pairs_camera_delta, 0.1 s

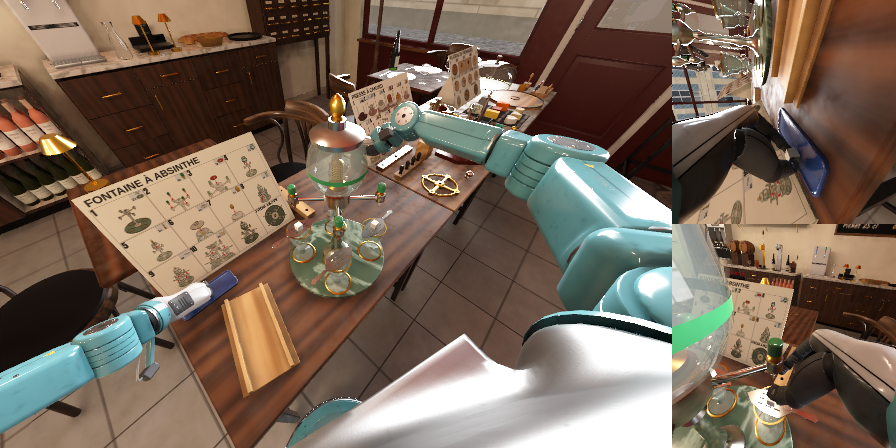R 4 -120 613, -41 85 32, -74 -52 44, 12, tips 15 28 124, 15 66 126, 6 44 74. L -358 180 580, -43 12 90, -77 48 -43, 4, tips 15 -32 124, 16 -58 126, 7 -44 67. Base. Camera 573, 0 -67 -74

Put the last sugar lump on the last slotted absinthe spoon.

R: grip=+1 thumb thumb_x=+0 thumb_y=+0 thumb_z=+0 index index_x=+0 index_y=+0 index_z=+0 middle middle_x=+0 middle_y=+0 middle_z=+0 | L: position x=+7 y=-19 z=-19 rotation rx=-0.2 ry=+0.0 rz=+0.0 grip=-4 thumb thumb_x=+0 thumb_y=-7 thumb_z=-2 index index_x=+1 index_y=+6 index_z=-2 middle middle_x=+0 middle_y=+0 middle_z=-1 | base forward=+0 left=+0 turn_left=+0.0
